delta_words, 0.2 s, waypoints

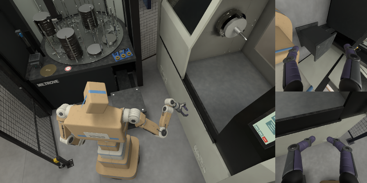R 376 1471 778, 74 67 -8, -11 0 -99, 32, tips 0 -25 146, 0 24 146. L -627 1844 788, 21 60 77, -33 -70 64, 126, tips 0 75 146, 0 -74 147. Base. Camera 2433, -5 82 57, 100 6 0

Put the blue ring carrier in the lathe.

R near 1 tipaway 0 open 1t500500500i500500500 L right 1 near 1 tipaway 0 B493551573
